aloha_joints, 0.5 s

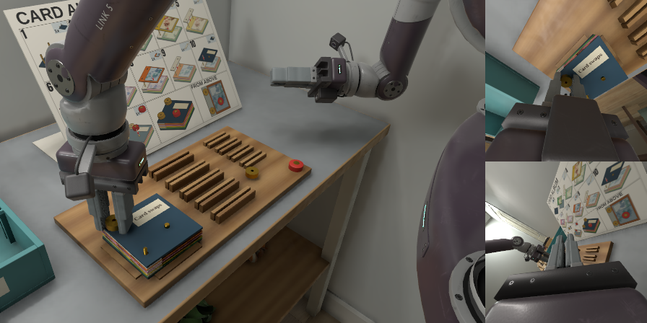R joints 32 15 79 81 -67 -88 -131, 463 -198 149, 82 57 0, 41 -59 -70, 8. L joints 1 37 28 75 0 40 -68, 516 193 57, 0 0 -100, -92 -38 0, 22. Torso joints 683. Base. Camera 190 455 450, 37 -72 -59, -87 -50 7
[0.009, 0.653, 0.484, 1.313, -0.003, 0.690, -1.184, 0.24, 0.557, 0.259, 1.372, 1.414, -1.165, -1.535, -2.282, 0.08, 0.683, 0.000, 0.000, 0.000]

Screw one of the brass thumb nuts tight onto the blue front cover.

[0.007, 0.651, 0.484, 1.317, -0.007, 0.687, -2.354, 0.14, 0.557, 0.259, 1.372, 1.415, -1.166, -1.535, -2.282, 0.09, 0.683, 0.000, 0.000, 0.000]
